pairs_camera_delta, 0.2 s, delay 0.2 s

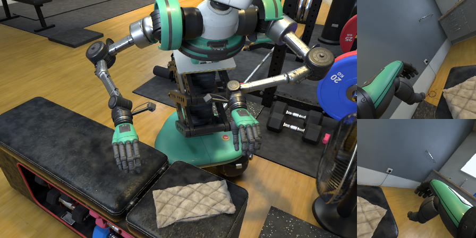R -131 144 831, 17 98 8, 18 5 -98, 55, tips 15 12 125, 21 82 125, 4 82 125, -13 83 122, -27 84 109. L 207 100 890, 2 100 8, -18 -7 98, 56, tips 15 -12 124, 21 -82 125, 4 -82 125, -12 -83 121, -27 -85 110. Camera 1268, 1 -80 -59

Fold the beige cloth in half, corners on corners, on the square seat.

R: position x=-5 y=-3 z=-1 rotation rx=+0.1 ry=+0.0 rz=+0.1 grip=+5 thumb thumb_x=+0 thumb_y=-3 thumb_z=+0 index index_x=+0 index_y=+2 index_z=+0 middle middle_x=+0 middle_y=+3 middle_z=+0 ring ring_x=+0 ring_y=+2 ring_z=+0 little little_x=+0 little_y=+3 little_z=+0 | L: position x=+3 y=-5 z=+1 rotation rx=+0.2 ry=+0.0 rz=-0.1 grip=+5 thumb thumb_x=+0 thumb_y=+3 thumb_z=+0 index index_x=+0 index_y=-2 index_z=+0 middle middle_x=+0 middle_y=-2 middle_z=+0 ring ring_x=+0 ring_y=-2 ring_z=+0 little little_x=+0 little_y=-1 little_z=+0
